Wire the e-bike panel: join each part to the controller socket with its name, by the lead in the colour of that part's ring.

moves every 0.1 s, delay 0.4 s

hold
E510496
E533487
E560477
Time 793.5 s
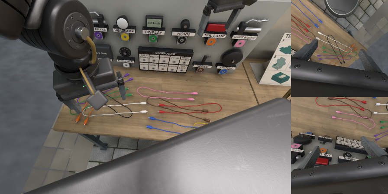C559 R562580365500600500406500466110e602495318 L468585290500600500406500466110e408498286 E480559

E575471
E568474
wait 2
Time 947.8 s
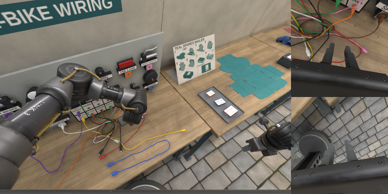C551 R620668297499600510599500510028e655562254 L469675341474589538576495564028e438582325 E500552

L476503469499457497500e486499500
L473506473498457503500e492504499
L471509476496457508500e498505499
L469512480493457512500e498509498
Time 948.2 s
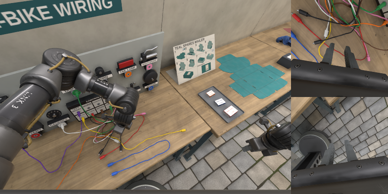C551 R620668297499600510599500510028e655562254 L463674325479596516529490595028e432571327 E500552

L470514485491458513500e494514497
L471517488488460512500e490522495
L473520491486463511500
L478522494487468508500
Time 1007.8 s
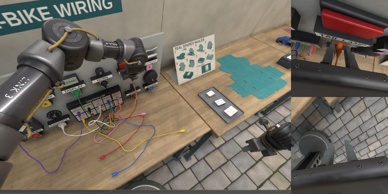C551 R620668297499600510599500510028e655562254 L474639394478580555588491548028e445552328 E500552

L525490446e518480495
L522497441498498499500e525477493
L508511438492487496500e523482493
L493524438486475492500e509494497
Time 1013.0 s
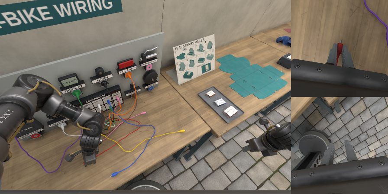C551 R620668297499600510599500510028e655562254 L420693288465591477453504588013e398588316 E500552

L468492484501514484500
L467491483501516485500
L462491483501518487500
L457491482501522489500
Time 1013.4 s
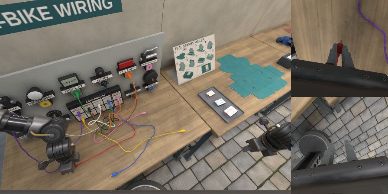C551 R620668297499600510599500510028e655562254 L406689281489599487472509596013e363585291 E500552

L451491484502526494500
L447492488504530500500
L446495497508531508500
L448498507513531513500
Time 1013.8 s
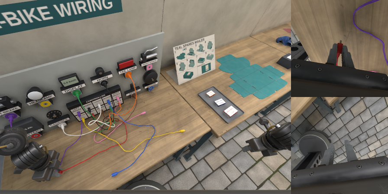C551 R620668297499600510599500510028e655562254 L392686274507599489495511599013e345574265 E500552

L454501517518528515500
L460503524520525515500
L468504528520520514500
L474504531520517512500
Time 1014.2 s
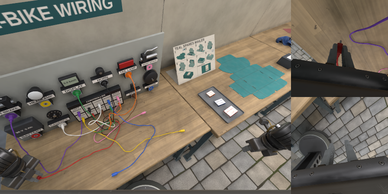C551 R620668297499600510599500510028e655562254 L371683270504600492534506594013e340566247 E500552

L478506536519514510500
L479507541519513509500
L481510551519513508500
L482511557518514506500
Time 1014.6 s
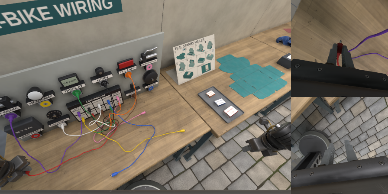C551 R620668297499600510599500510028e655562254 L355684278486597519564494577013e338563239 E500552

L487512557514512504500
L491511552510509502500
L496509538
L498505523502502500500
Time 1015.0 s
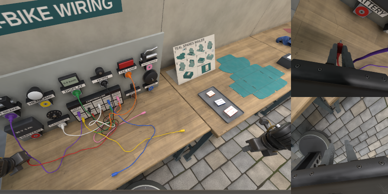C551 R620668297499600510599500510028e655562254 L345686294480586546578486561013e339568243 E500552

L500502511
hold
hold
hold
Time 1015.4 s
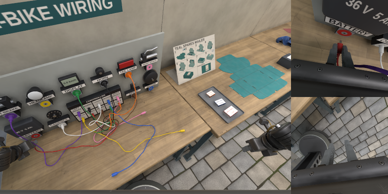C551 R620668297499600510599500510028e655562254 L341691314484578560586481548013e342577252 E500552

hold
L499500503
L498500505
L497500507
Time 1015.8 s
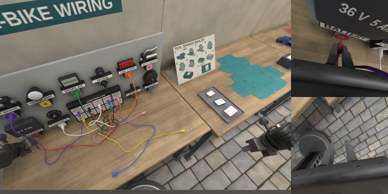C551 R620668297499600510599500510028e655562254 L341691317484578561586481547013e343578254 E500552

L496500508
L495500508
L496499510
L494499513
L492499516
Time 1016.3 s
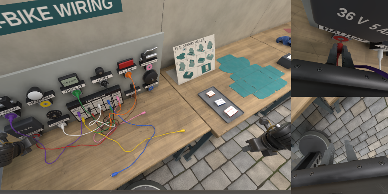C551 R620668297499600510599500510028e655562254 L340691318484578561586481547013e343578255 E500552

L491499516
R499500502 L493499515
L496499509
L498499504
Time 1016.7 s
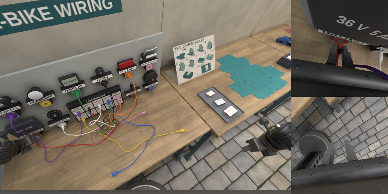C551 R620668297499599510599500510028e655562255 L339692320485579560586481547013e343578257 E500552

L499499503
hold
R500500500 L499499504
hold
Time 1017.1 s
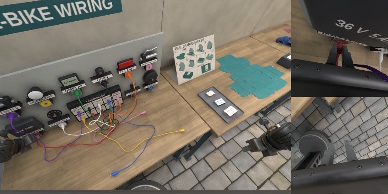C551 R620668297499599510599500510028e655562255 L339691321485580559586481547013e343578257 E500552

hold
L499499505
L498499507
L496499509
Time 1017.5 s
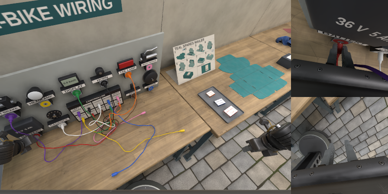C551 R620668297499600510599500510028e655562254 L339691320484579560586481547013e343578256 E500552

L495499511
R499500502 L494499513
L492499515
L491499517
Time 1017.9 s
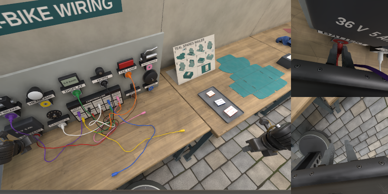C551 R620668297499600510599500510028e655562255 L339692320484579560586481547013e343578256 E500552

L490499518
R498500502 L489499521
L489500523
L488500523
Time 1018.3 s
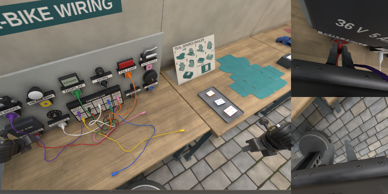C551 R620668297499599510599500510028e654562255 L338692321486580559586481547013e342578257 E500552

L489500522
L498503503499500500500
hold
hold
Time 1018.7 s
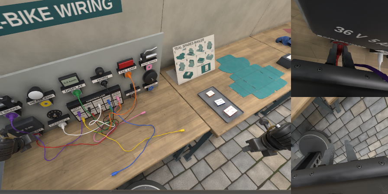C551 R620668297499599510599500510028e654562256 L337691323486580558586481547015e343578258 E500552

hold
R500500501 L498503504501500500500
hold
L499503503501500500500
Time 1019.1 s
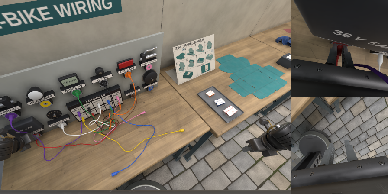C551 R620668297499599510599500510028e655562255 L338691322486581557586482547014e342577257 E500552

L499503502503499501500
L500502500505499501500
R499500500
hold
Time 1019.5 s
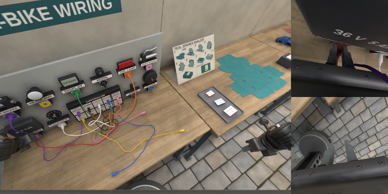C551 R620668297499599510599500510028e655562255 L338691322486580558586481547014e343578256 E500552

hold
hold
hold
L501502498
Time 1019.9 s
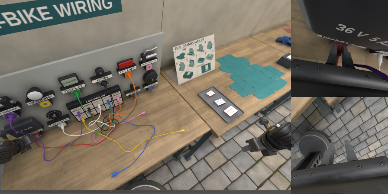C551 R620668297499600510599500510028e655562254 L338691321485577562586480547014e343579255 E500552

L502502496
L503502493
L505502491500500500500
L506502489
L507502486
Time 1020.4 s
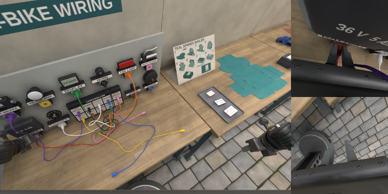C551 R620668297499600510599500510028e655562254 L338691321484577562586480547014e343579255 E500552

L509502484
L510501482
L510502481497501499500
hold
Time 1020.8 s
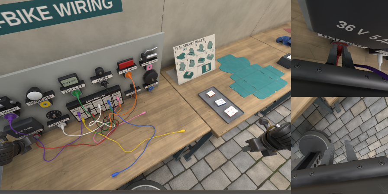C551 R620668297499600510599500510028e656562254 L339691320483576563586480547014e344579254 E500552

L501500499
R499500501 L500501503
hold
hold
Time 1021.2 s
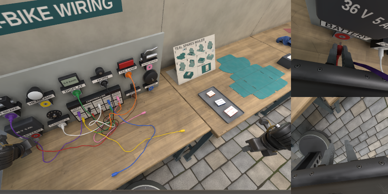C551 R620668297499600510599500510028e655562255 L341692316484577562586480547014e342579254 E500552

hold
hold
hold
hold
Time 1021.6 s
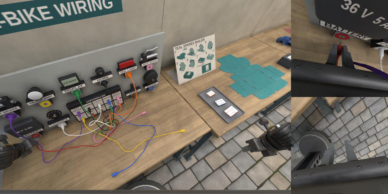C551 R620668296499600510599500510028e656562254 L341692316484577562586480547014e343579253 E500552

hold
hold
L499498501
L497498503
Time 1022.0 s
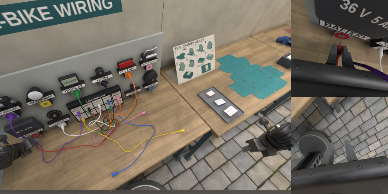C551 R620668297499600510599500510028e655562254 L341692316484577562586480547014e343579253 E500552

L495498506
R500500501 L495499508
L496500509
L497500508
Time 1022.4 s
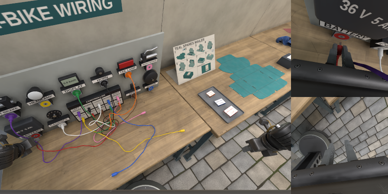C551 R620668297499600510599500510028e655562254 L341692317484577562586480547014e343579253 E500552

hold
L498499502
L498499503
hold
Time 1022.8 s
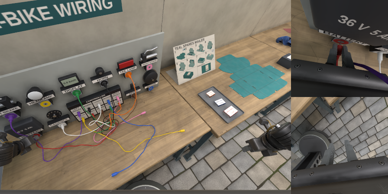C551 R620668297499600510599500510028e655562254 L339691320484577562586480547014e343579254 E500552

R500500500
L498499503
L497499505
L496499506
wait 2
